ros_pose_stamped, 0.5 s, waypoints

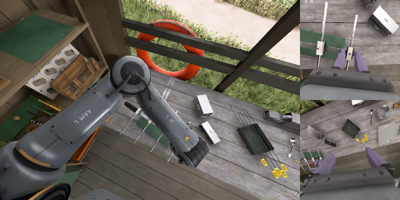R 538 -525 488, 1 1 -100, -10 -100 -1, 94. L 361 -94 135, 35 -7 -93, -20 -98 0, 29. Base. Camera 217 25 797, 40 18 -90, 40 -91 0
right_pose: {position: {x: 0.5381, y: -0.5250, z: 0.4881}, orientation: {x: -0.999, y: 0.050, z: -0.007, w: 0.004}}
right_gripper: {position: 0.0940}
left_pose: {position: {x: 0.3608, y: -0.0941, z: 0.1354}, orientation: {x: 0.978, y: -0.098, z: 0.183, w: 0.019}}
left_gripper: {position: 0.0295}
base: {forward: 0.0000, left: 0.0000, turn_left: 0.000}

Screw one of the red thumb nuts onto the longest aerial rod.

right_pose: {position: {x: 0.5383, y: -0.5241, z: 0.4873}, orientation: {x: -0.999, y: 0.050, z: -0.007, w: 0.004}}
left_pose: {position: {x: 0.3767, y: 0.0130, z: 0.1562}, orientation: {x: 0.983, y: 0.087, z: 0.146, w: 0.071}}
